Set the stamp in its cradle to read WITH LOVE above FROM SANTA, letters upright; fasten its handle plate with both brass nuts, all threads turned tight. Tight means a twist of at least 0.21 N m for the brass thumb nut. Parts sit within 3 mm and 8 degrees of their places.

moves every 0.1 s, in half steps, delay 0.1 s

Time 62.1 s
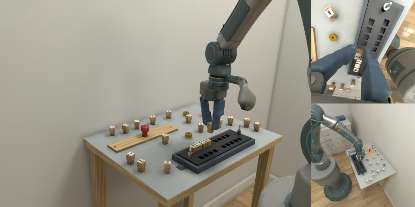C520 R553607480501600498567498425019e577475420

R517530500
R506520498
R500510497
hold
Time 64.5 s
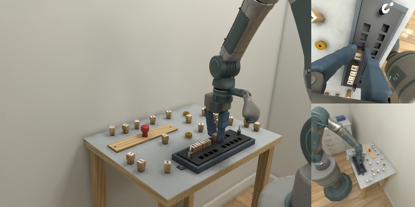C520 R557618480503600498567496425019e576478427

R499502498500500500510
R499500498500500500505
hold
hold
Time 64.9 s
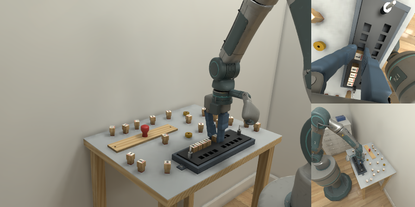C520 R556619480503600498567496425022e575479428

hold
hold
R502496499
R502494496
R502492496
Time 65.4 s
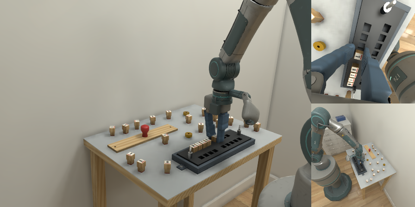C520 R556619481503600498567496425024e576479428

R502482496
R499470498501500502505
R489458506501502502500
R476456518500506500500
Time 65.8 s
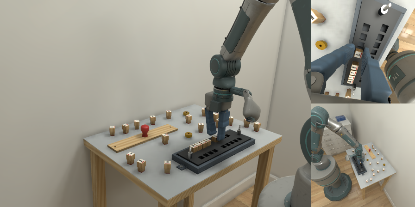C520 R557616480502600498567497425025e577477426

R449462538500512500500
R426472558500516500500
R411482571501518502500
R404488576501520502500
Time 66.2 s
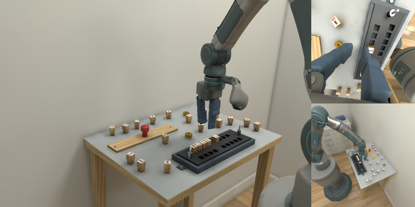C520 R547608488502600498561497421029e573479426

R402492575501522502500
R402494575504522502500
R403498577504522502500
R404500576502520503500
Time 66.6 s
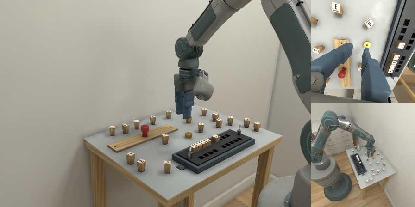C520 R527607505502600498548497412029e563489437

R409506572502520503500
R416510565504518502500
R434516552504514502500
R451520539502510503500
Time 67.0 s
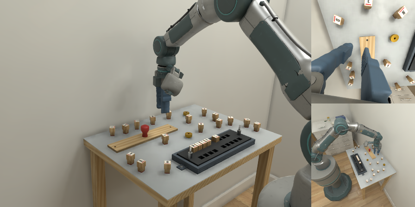C520 R508608520502600499534498406029e552504447

R473520520
R490518507501502502500
R500510500
hold
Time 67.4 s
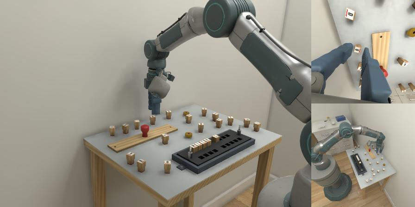C520 R500613526501600499530499404029e548512452

R502498496
hold
R500498497
hold
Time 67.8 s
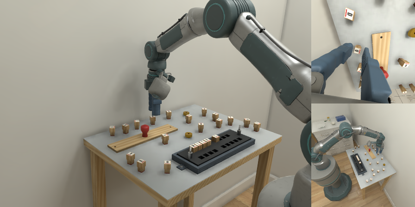C520 R501614526501600500530499404029e548512452

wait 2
R499508498
R500520500
R498530501
R500530503
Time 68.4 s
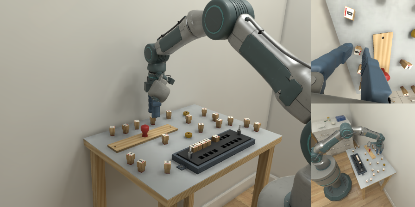C520 R500617526501600500530499404029e548514453

R500522500
R500512500
R500504500
hold
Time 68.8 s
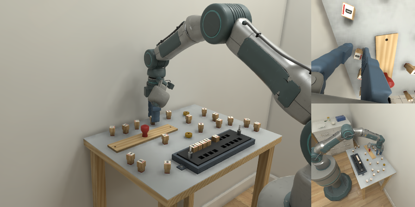C520 R500622527501600499530499404029e547517454

hold
R500496497502500499471
hold
hold
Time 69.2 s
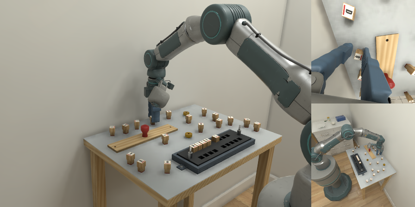C520 R500622527501600500530500405029e547517454

hold
hold
hold
hold
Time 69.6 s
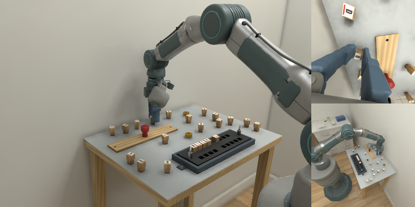C520 R500622527501600500530500404019e546517454

hold
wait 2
R500484497
R500468497
R500448497
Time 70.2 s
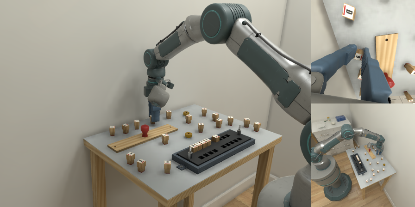C520 R500620527501600500530500404019e547517454

R507442492500498500500
R528446477500494500500
R556458458498490501500
R580468440498484501500
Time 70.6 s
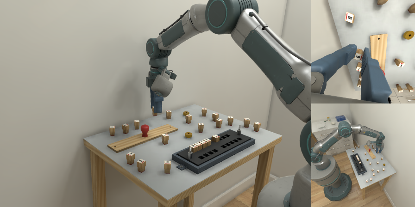C520 R504610524501600500532500405019e549510451

R595476430497480500500
R601484425498480497500
R604490425498480497500
R604494425498480497500
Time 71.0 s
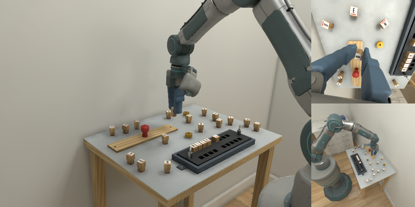C520 R524606510500600499545499411019e561493441

R604496425498478497500
R603500424498478497500
R601502425498480497500
R590506433499482498500
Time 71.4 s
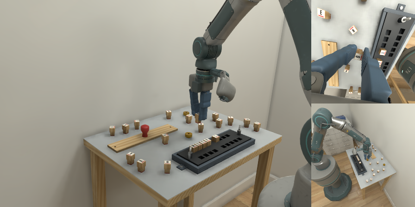C520 R545606495501600499559498419019e572481430

R578512444499486498500
R555522460498490497500
R534528475498494497500
R516528488
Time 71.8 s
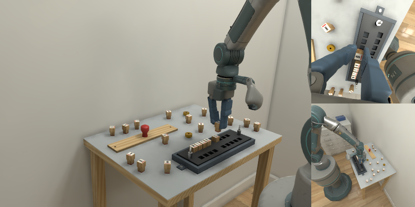C520 R560609485502600498566497425019e579476424

R506522495
R500510497
hold
R500498497
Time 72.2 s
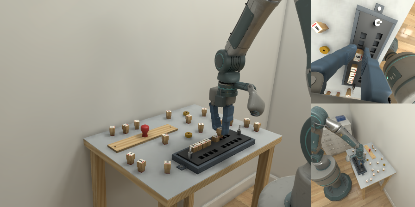C520 R561614484503600497566496425019e579477426

hold
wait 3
R500502500500496500500
R500506500500492500500
R500506500
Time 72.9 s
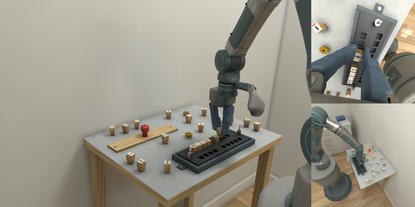C520 R561614484503600497567496426019e579478427

R500504497
R500504497
R500506497
R500508497
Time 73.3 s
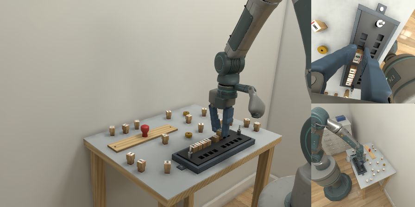C520 R561616484503600497569496428019e578478428

R500510497
hold
hold
hold
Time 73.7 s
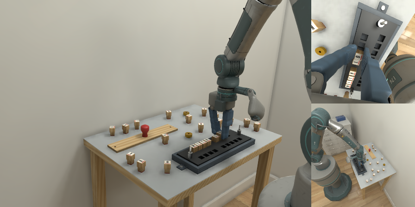C520 R561618484503600497569496428019e578479429

R500502497
R500508497
hold
R500502497500500500510
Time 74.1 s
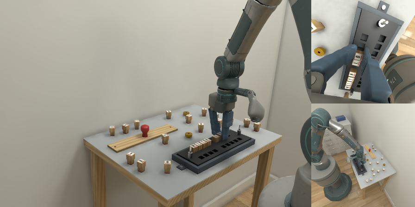C520 R561619484502600497569496428019e578480430

R500498497500500500505
hold
hold
hold
